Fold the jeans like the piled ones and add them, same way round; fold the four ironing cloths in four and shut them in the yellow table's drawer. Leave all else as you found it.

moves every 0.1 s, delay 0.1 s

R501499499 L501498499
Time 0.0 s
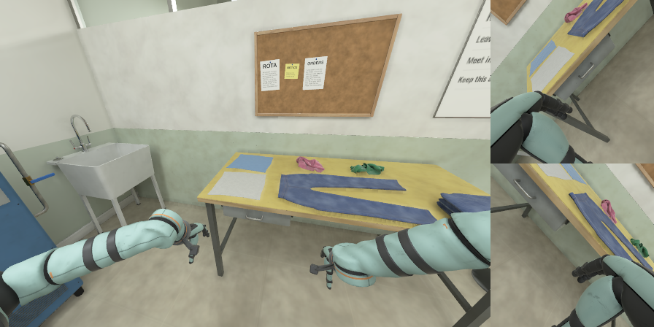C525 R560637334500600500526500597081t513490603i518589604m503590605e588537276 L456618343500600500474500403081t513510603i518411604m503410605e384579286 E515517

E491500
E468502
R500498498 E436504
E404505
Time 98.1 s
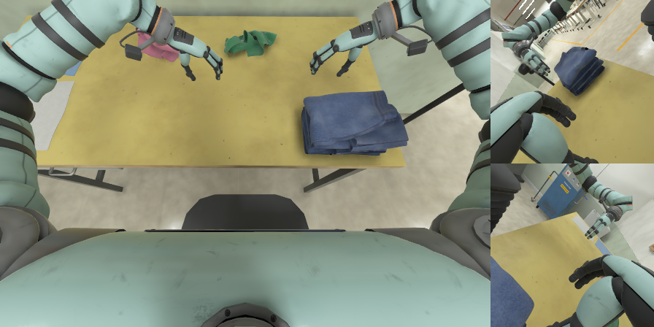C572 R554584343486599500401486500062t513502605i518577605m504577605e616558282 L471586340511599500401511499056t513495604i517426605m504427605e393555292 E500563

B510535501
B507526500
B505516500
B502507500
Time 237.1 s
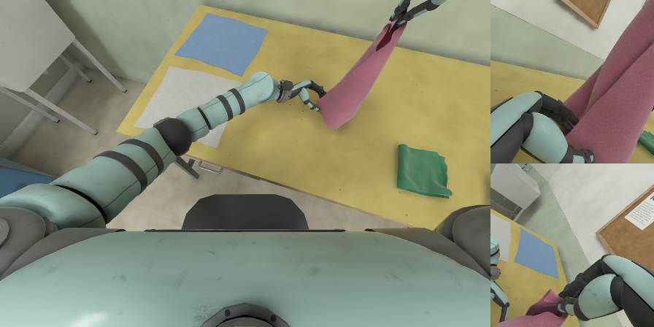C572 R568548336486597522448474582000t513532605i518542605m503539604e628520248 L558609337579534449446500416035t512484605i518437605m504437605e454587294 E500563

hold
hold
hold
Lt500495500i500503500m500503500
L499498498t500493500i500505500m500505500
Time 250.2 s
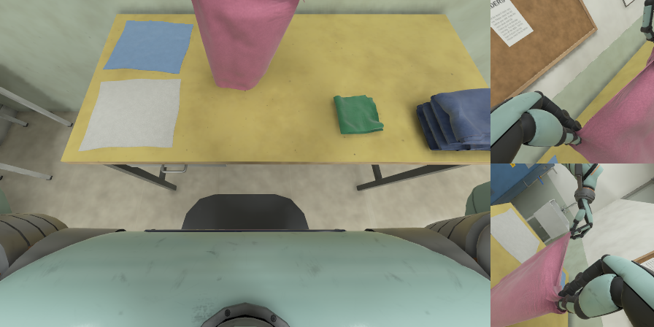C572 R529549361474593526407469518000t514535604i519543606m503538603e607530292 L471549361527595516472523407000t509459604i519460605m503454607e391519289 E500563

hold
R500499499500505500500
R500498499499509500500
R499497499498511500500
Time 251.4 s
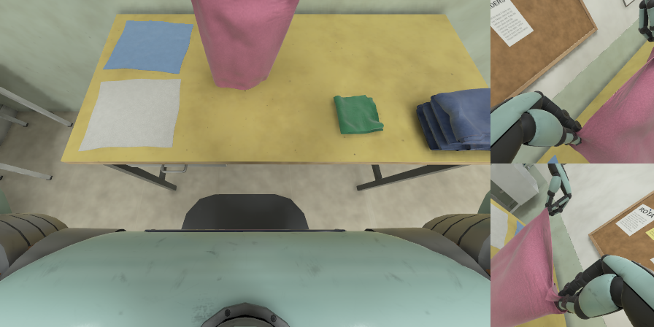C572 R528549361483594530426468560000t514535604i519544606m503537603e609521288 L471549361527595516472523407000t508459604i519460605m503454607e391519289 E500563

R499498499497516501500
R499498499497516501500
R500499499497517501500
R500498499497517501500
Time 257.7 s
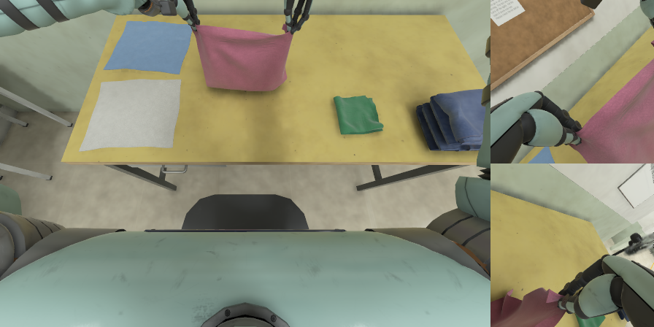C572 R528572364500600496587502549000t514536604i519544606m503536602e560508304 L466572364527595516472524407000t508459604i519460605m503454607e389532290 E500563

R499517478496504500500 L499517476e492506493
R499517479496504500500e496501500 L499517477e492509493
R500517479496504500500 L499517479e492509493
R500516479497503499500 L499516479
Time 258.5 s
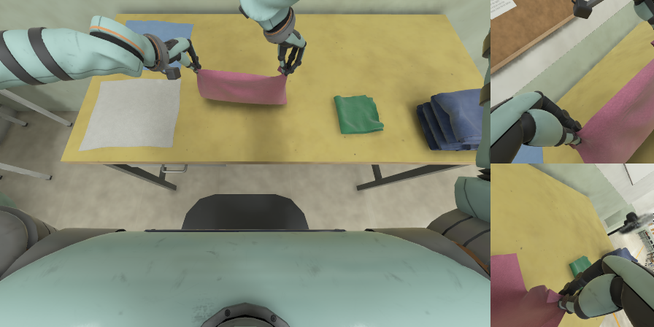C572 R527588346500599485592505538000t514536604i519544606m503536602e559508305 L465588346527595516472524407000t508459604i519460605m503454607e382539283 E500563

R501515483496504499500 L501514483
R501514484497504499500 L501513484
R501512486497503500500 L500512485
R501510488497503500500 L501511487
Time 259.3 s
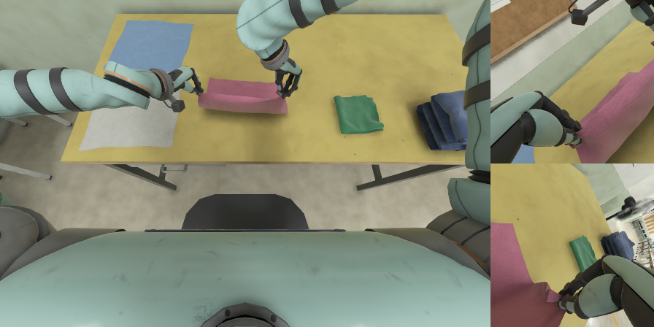C572 R526598336500598478595507530000t514536604i519545606m503536602e557511306 L465598336527595516472523407000t508459604i519460605m503454607e379546279 E500563

hold
hold
R502499499 L503498499
hold
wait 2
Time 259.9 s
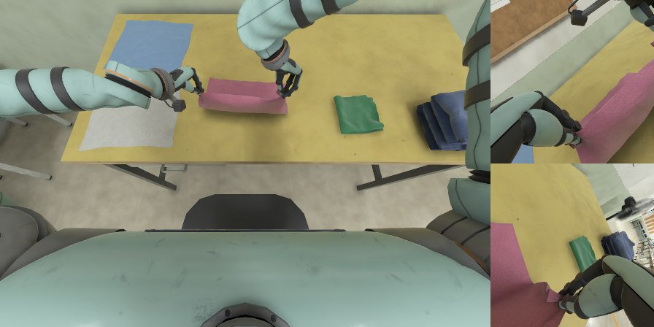C572 R527598336500598478595507530000t514536604i519545606m503536602e557511306 L465598336527595516472523407000t508459604i519460605m503454607e379546280 E500563

R501498499
hold
R501499498 L501499498
R501503493499502499500 L500503495
R500507487498504499500e489500500 L499507490
R499510484498504499500e483496498 L499510486
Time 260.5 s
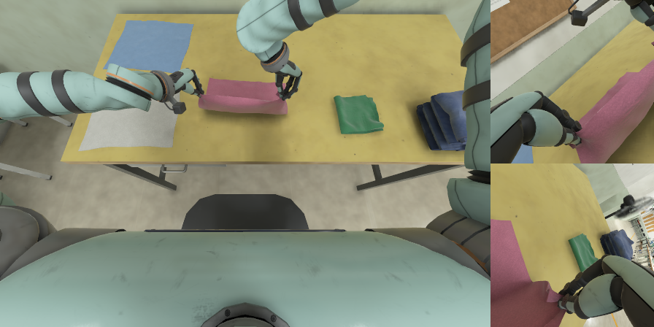C572 R527599334500597477596506528000t514536604i519545606m503536602e556511306 L465599335527595516472523407000t508459604i519460605m503454607e379546279 E500563

R498512482497505499500e483498498 L499512485
R498514480497505499500e485501499 L498514484
R499516480497505499500e485504500 L498516484
R499516480496504499500e485505500 L499516484
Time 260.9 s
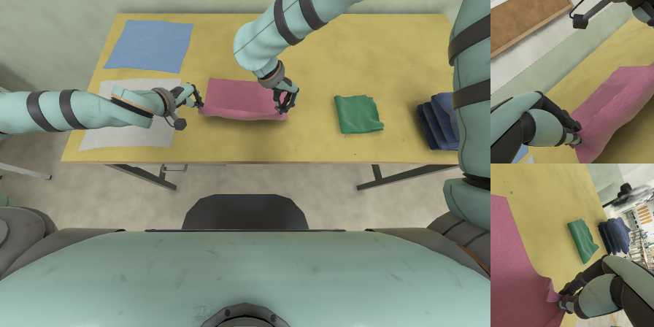C572 R526605326500596473598506521000t514536604i519545606m503536602e549510305 L464605329527595516472524407000t508459604i519460605m503454607e377551277 E500563

R499518480496503499500e484509501 L499518484
R499518481496503499500e486509501 L498518484
R500518482496503499500e489511503 L498519485
R500518483497502500500e492514503 L499518486
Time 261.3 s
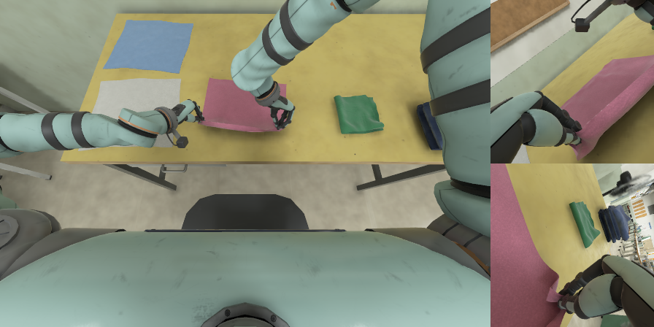C572 R525614318500594467599505516000t514536604i519545606m503536602e542513305 L463614322527595516472524407000t508459604i519460605m503454607e376556273 E500563

R500518485497502500500e494514503 L499518488
R500516487497501500500e493515503 L499516490
R500513489498500500500e494512502 L499514491
R501508492 L500508493
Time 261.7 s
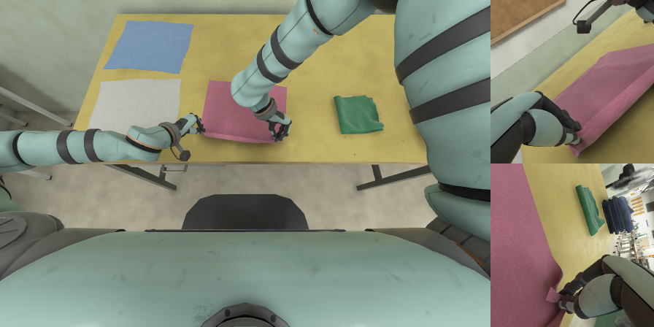C572 R524622312500593463599505513000t514536604i519544606m503536602e539518306 L462622317527595516472523407000t508459604i519460605m503454607e375562270 E500563

R501502497
hold
hold
R501499500499498499500t503532481
R501499501499496499500t502523488i497482491m500501500
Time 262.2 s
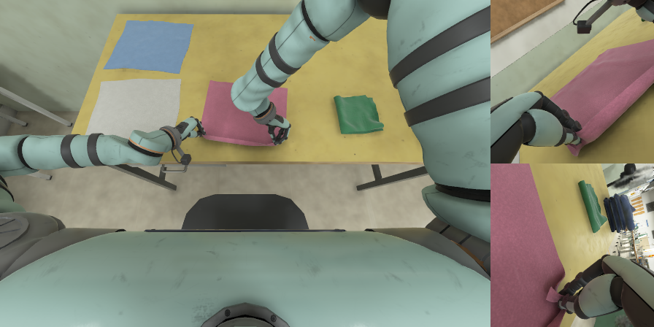C572 R524624311500593463599505513000t514536604i519544606m503536602e538520307 L462624316527595516472523407000t508459604i519460605m503454607e375564269 E500563

R502500501500495499500t499501498i499500498m500514503
R502500501500495498500t499483500i499515500m499524503
R502500502500494498500t498478500i499517499m500525503
R502500502500493498500t498477500i499517498m501521501e501507502
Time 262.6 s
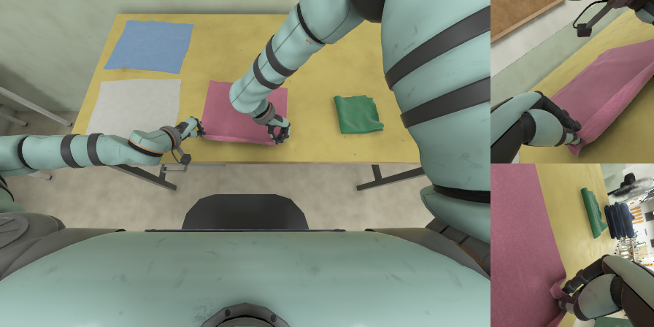C572 R525624312505592462598503520000t515534604i519549606m503545603e537521307 L462624316527595516472523407000t508459604i519460605m503454607e375564269 E500563

R502500502500493498500t499489500i499508499m501509500
R502501502500493498500t500497501i500502500m500503501e501507502
R502501502500493498500t500501501m500499501
R502500502499493498500
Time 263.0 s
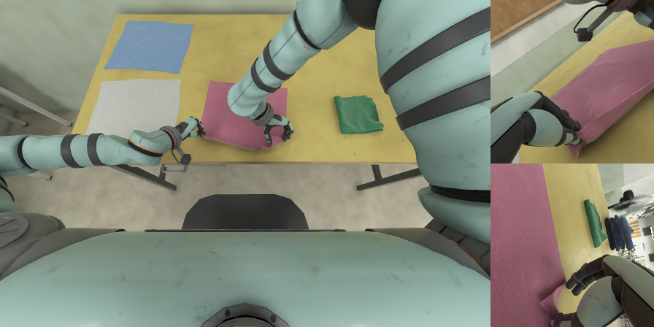C572 R525625313512592463595500531037t513514604i517563605m504564605e537523307 L462624316527595516472523407000t508459604i519460605m503454607e375564269 E500563

R502500501499493498500
R502500501500493498500
R502500502500494498500
R502500502500494498500
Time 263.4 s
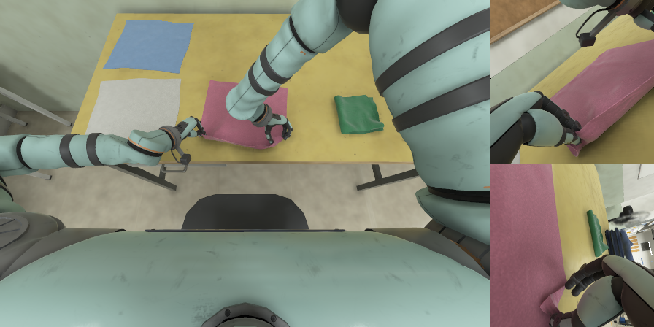C572 R526625314519591463591497541035t513515605i518563605m504563606e535524307 L462623316527595516472523407000t508459604i519460605m503454607e375564269 E500563

R502500501500494498500
R501500500500495499500
R501500500
hold
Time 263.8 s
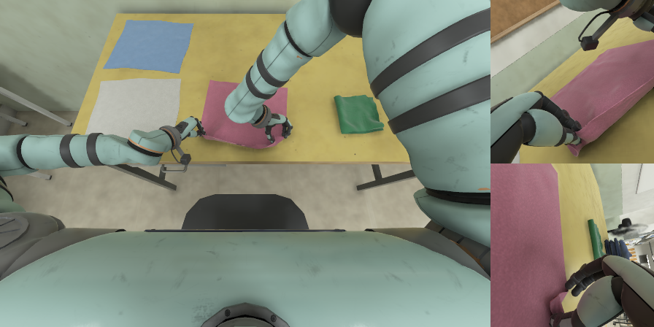C572 R527626315525590465587495549034t513515605i518563605m504563606e534525306 L462623316527595516472523407000t508459604i518460605m503454607e375564269 E500563

hold
R506499497499498501500
R511500495499496502500
R512500493499497502500
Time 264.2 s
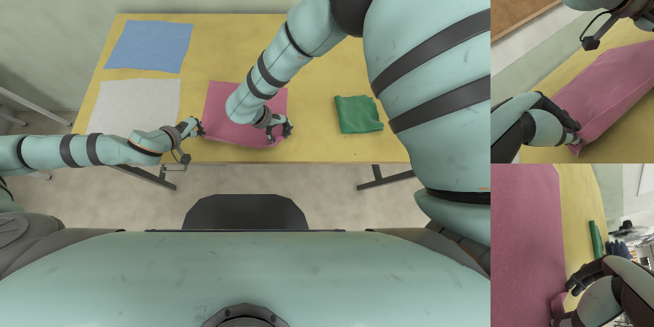C572 R528626315525590465586496550035t513515605i518563605m504563606e535524307 L462623316527595516472523407000t508459604i518460605m503454607e375564269 E500563

R512499492
R512498489500499500500
R511499487
R511499486500500500500
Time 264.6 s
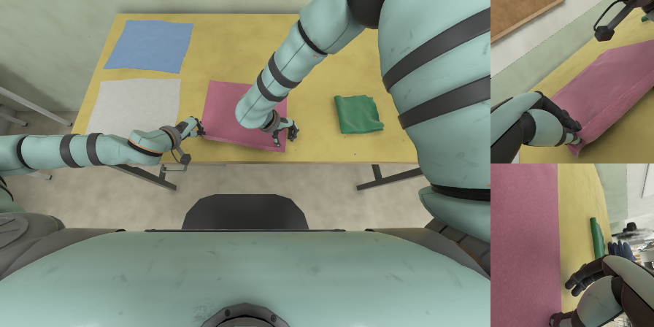C572 R533626311524590465585498553035t513515605i518563605m504563606e538522307 L462623316527595516472523407000t508459604i518460605m503454607e375564269 E500563

R512498485
R512498485
R511499485e497495498
R510496489e493493496
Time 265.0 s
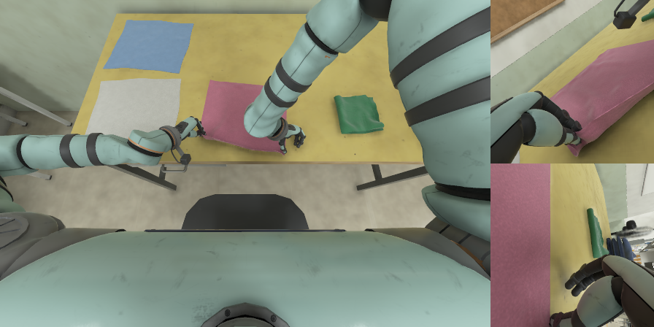C572 R538626305524590465585498553035t513515605i518563605m504563606e539521307 L462623316527595516472523407000t508459604i518460605m503454607e375564269 E500563

R510493493e499490497
R508489496e504489498
R506486498e504489498
R504486500
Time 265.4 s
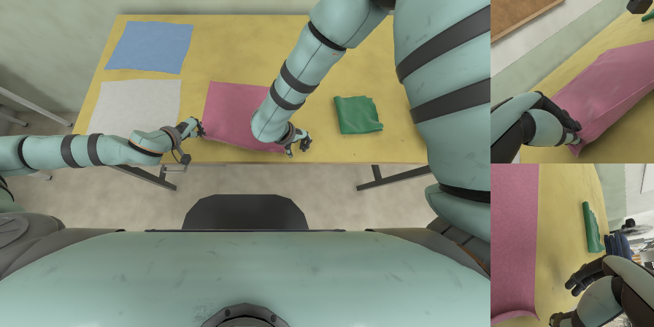C572 R541624302524590465585498553035t513515605i518563605m504563606e539516306 L462624316527595516472523407000t508459604i518460605m503454607e376564269 E500563

R502487500
R501493499
R501497499
hold
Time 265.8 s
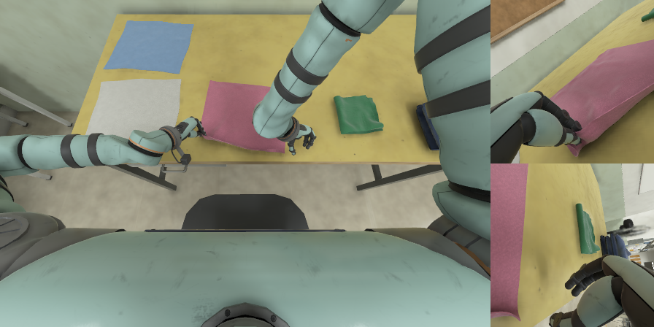C572 R542620302524590465585498553035t513515605i518563605m504563606e540512305 L462624316527595516472523407000t508459604i518460605m503454607e375564269 E500563

hold
R501495503500497503500
R501490508500494507500
R501488509500493509500
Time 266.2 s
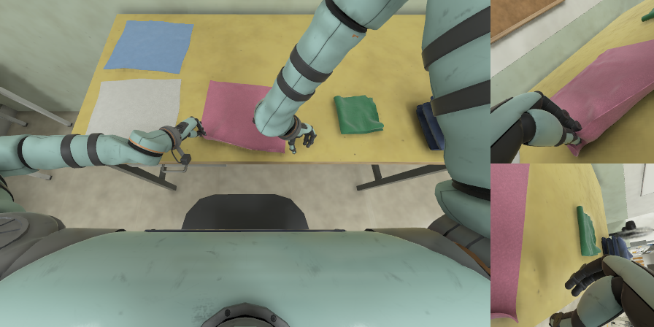C572 R542618304523591465583501556035t513515605i518563605m504563606e541511304 L462624316527595516472523407000t508459604i518460605m503454607e376564269 E500563

R501488509500493509500
R501488509501492509500
R500488509501491510500
R499489509501489510500
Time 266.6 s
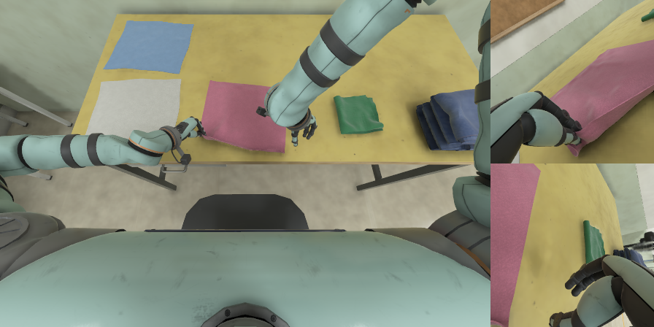C572 R542613308514594468575512565035t513515605i518563605m504563606e552505303 L462624316527595516472523407000t508459604i518460605m503454607e375564269 E500563

R499490508501489509500
R498491506501488509500
R497493505502487508500
R496496502502486506500e520503499
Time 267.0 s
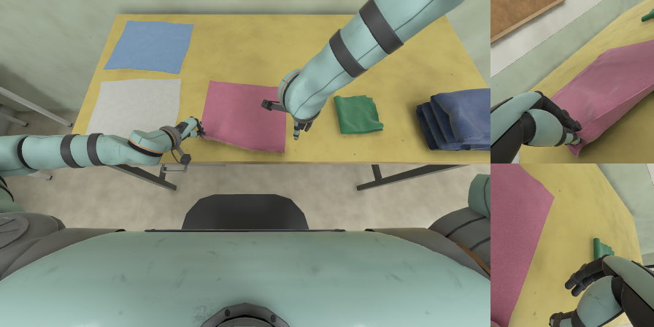C572 R540610312506595471559520578035t513515605i518563605m504563606e563501301 L462624316527595516472523407000t508459604i518460605m503454607e375564269 E500563

R495498499503485505500e521509501
R493499497505486504500e517511502
R490501495507486503500e513515505
R488502493508487503500e511519507
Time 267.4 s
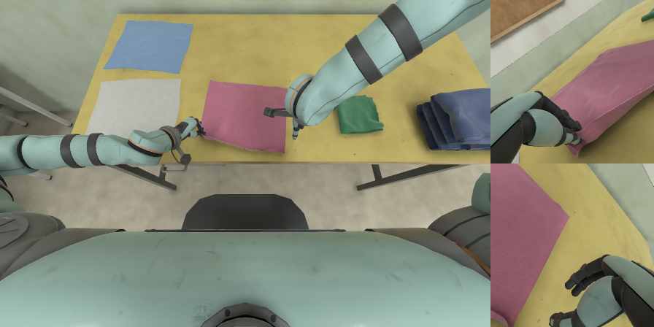C572 R537609312505597478539518590035t513515605i518563605m504563606e572503301 L462624316527595516472523407000t508459604i518460605m503454607e375564269 E500563

R488503492509488504500e508520507
R488505491509488504500e506525508
R487506491509488503500e506527509 Le500500500
R487509489508490503500e501531510
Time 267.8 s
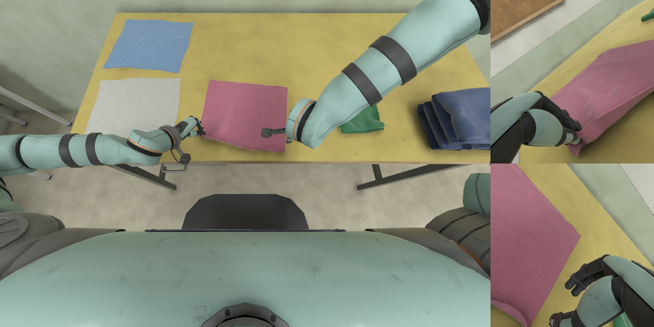C572 R531611309503600492520507598034t513515605i518563605m504563606e575512304 L462623316527595516472523407000t508459604i518460605m503454607e375564269 E500563

R487514487506492503500e500538510
R491519489504495502500e506545508
R496524491e511548505
R499524493500500501500e510543501
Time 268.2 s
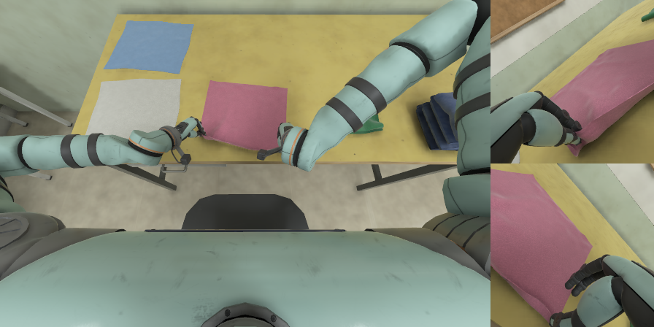C572 R526619305501600500510500599034t513515605i518563605m504563606e576529309 L462624316527595516472523407000t508459604i518460605m503454607e375564269 E500563

R500521494e507534499
R500512496e504519499
hold
hold
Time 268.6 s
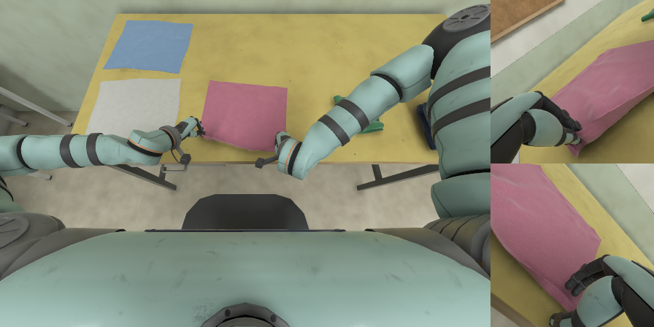C572 R526627304500600500510500599034t513515605i518563605m504563606e578543309 L462623316527595516472523407000t508459604i518460605m503454607e375564269 E500563

L500499499
hold
Rt500502500i500499500m500498500
Rt500506500i500495500m500494500
R500499499e505506498
Rt500506500i500495500m500494500e506508497
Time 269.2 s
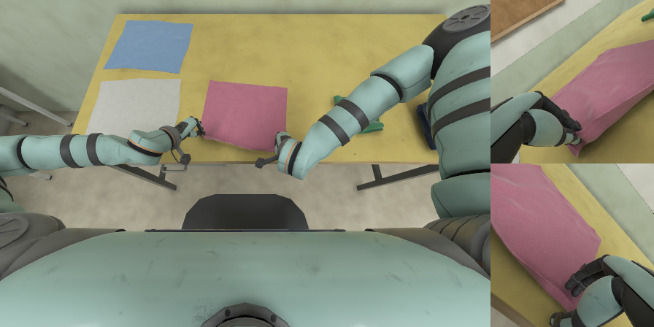C572 R526627304500600500510500599031t513517605i518561605m504561606e579543309 L462624316527595516472523407000t508459604i518460605m503454607e375564269 E500563

R501500499t500506500i500494500m500494500
Rt500506500i500494500m500494500
Rt500506500i500494500m500494500
Rt500506500i500494500m500494500
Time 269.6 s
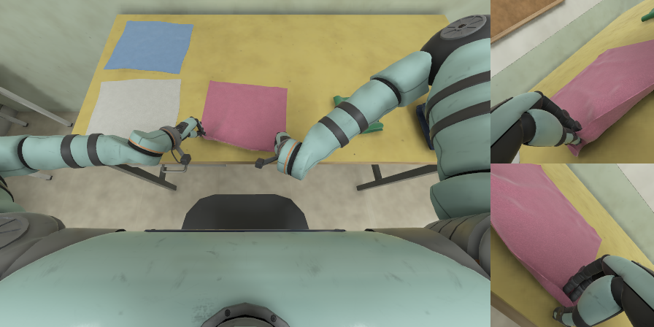C572 R526627304500600500510500599017t513524605i518554606m504553606e580546308 L462624316527595516472523407000t508459604i518460605m503454607e375564269 E500563

Rt500506500i500494500m500494500
Rt500506500i500494500m500494500
Rt500506500i500494500m500494500
Rt500505499m500499499
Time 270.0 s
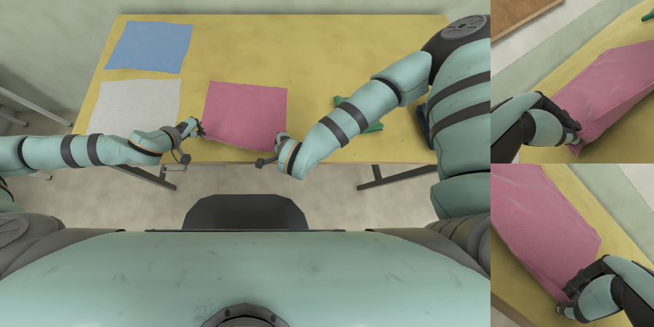C572 R526627304500600500510500599003t513531605i518548606m504546606e580546308 L462624316527595516472523407000t508459604i518460605m503454607e375564269 E500563

Rt501513496i499491497m500495498
Rt503526488i498483492m500490495
Rt505536479i497476486m501486493
hold
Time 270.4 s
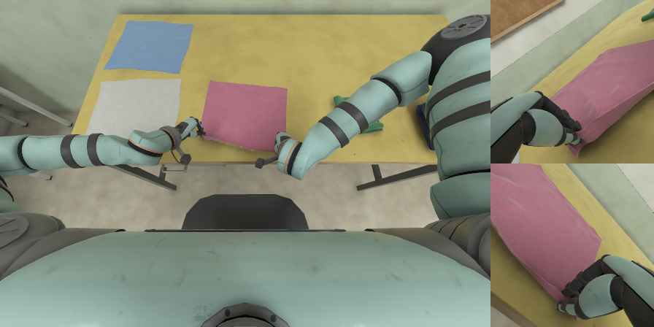C572 R526627304500600500510500599000t513533605i518544606m503544606e580545308 L462624316527595516472523407000t508459604i518460605m503454607e375564269 E500563

Ri497478488
Rt505532481
hold
Ri497478488
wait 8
R501492502e508498498 L501493502499500500500
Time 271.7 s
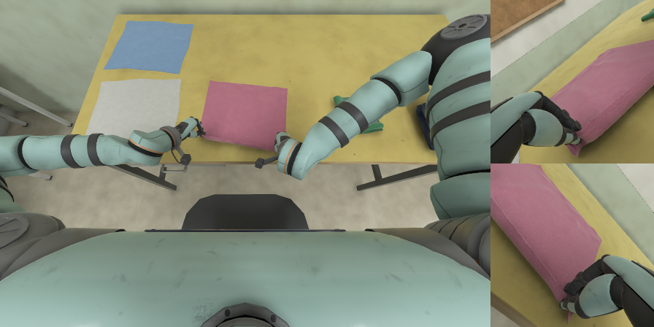C572 R526627304500600500510500599000t512537604i518543605m503540604e580545308 L462624316527595516472523407000t508459604i518460605m503454607e375564269 E500563

R502485506499500500500e516496495 L502487505497500501500
R503482509498500500500e516490495 L502484506496500501500
R503481511498500501500e512483495 L502484508495500501500
R503481513497500501500 L503483510494500501500
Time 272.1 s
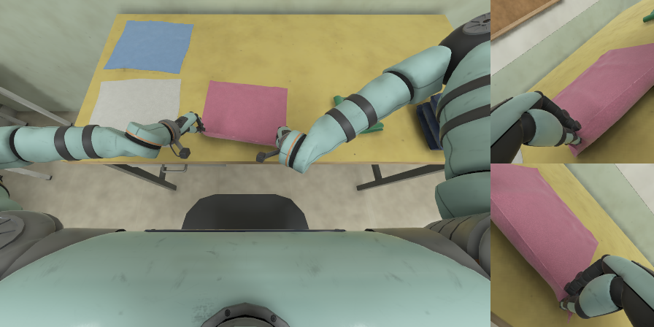C572 R526622306500600498510502599000t512537604i518543605m503541604e585543307 L462619318527596512472520406000t508459604i519460605m503454607e375560272 E500563

R503480515497500500500 L503482512494500501500
R503481517496500500500 L502483513493500501500e506478515
R503481518495500500500 L502484514492500501500e507477515
R503482519495500501500 L503484515491500501500
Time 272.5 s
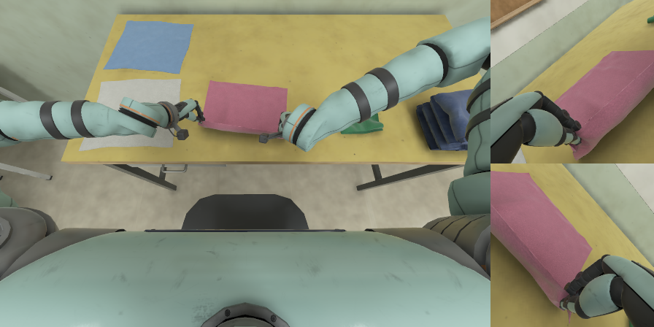C572 R527614313500600493510507599000t512537604i518543605m503541604e590534304 L463613324525597502471510405000t508459604i519460605m503454607e378551278 E500563

R503484519494500501500 L502485516491500501500
R503486519494500501500 L502487516491499501500
R503487519494500501500 L502489516491499501500
R502489517494500501500 L502490515492500501500
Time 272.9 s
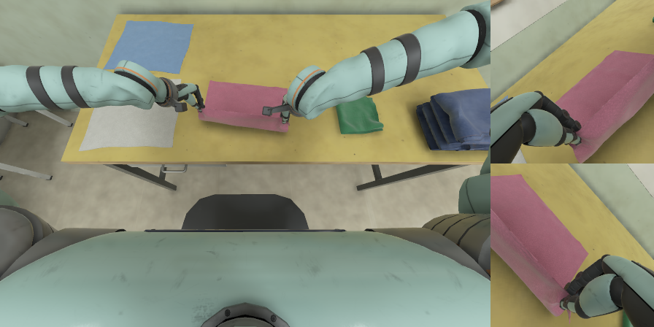C572 R528607322499599484510517598000t512537604i518543605m503541604e594528301 L464607331524596489472496404000t508459604i519460605m503454607e381543283 E500563

R502491514495500501500 L502491513493500501500
R501494508 L501494507
R501497502499500500500 L500497501499500500500
hold
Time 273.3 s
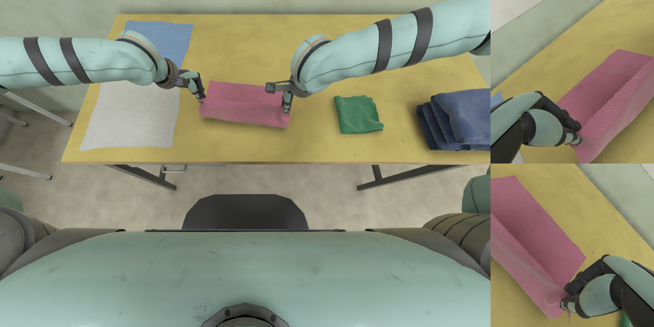C572 R529604328497597476510524597000t512538604i518543605m503541604e595526300 L465604336523595479472486405000t508458604i519460605m503454607e385539287 E500563

hold
hold
hold
R500500499
hold
